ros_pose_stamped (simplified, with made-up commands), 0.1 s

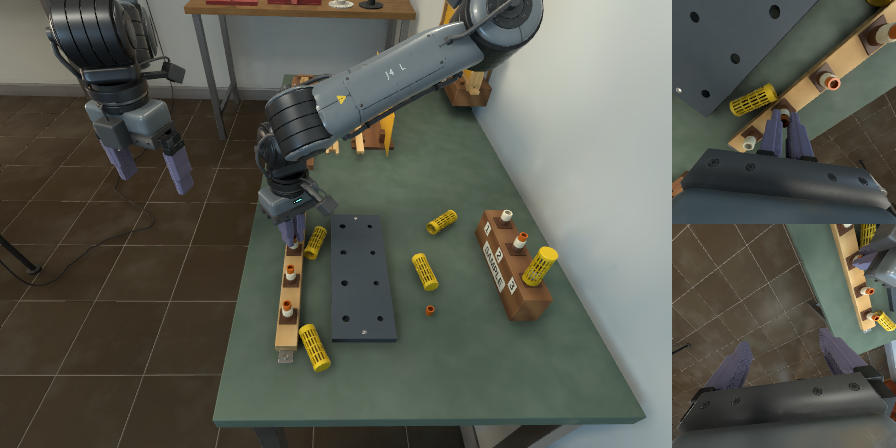R 392 37 221, 0 0 -100, 0 100 0, 94. L 306 223 64, 0 0 -100, 84 -55 0, 12. Base. Camera 732 436 576, -67 -20 -71, -31 95 3
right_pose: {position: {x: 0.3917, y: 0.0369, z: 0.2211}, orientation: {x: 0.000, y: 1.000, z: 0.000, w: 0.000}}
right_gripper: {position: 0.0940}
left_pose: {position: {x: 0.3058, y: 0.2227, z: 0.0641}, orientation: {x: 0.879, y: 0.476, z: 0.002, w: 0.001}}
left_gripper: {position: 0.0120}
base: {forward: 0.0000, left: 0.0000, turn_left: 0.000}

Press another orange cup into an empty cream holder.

right_pose: {position: {x: 0.3915, y: 0.0364, z: 0.2209}, orientation: {x: 0.000, y: 1.000, z: 0.000, w: 0.000}}
left_pose: {position: {x: 0.3058, y: 0.2227, z: 0.0631}, orientation: {x: 0.879, y: 0.476, z: 0.002, w: 0.002}}
left_gripper: {position: 0.0260}
base: {forward: -0.0002, left: 0.0001, turn_left: 0.000}
